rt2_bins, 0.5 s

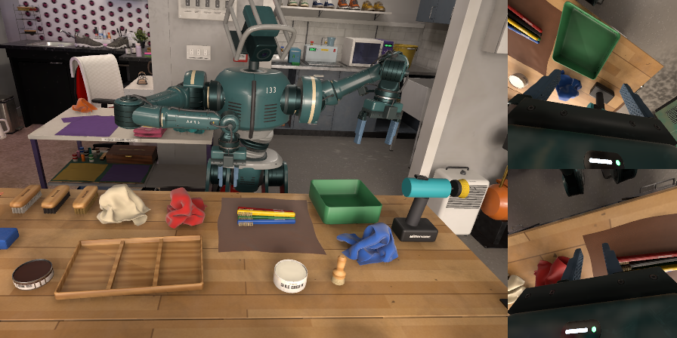R 323 -77 68, 0 0 -100, 0 100 0, 36. L 357 367 250, 6 -9 -99, -32 94 -10, 110. Base. Camera 1350 -55 604, -90 5 -43, 3 100 6

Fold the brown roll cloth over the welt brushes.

0 128 128 128 128 128 128 171 111 136 92 97 134 156 0 128 128 128
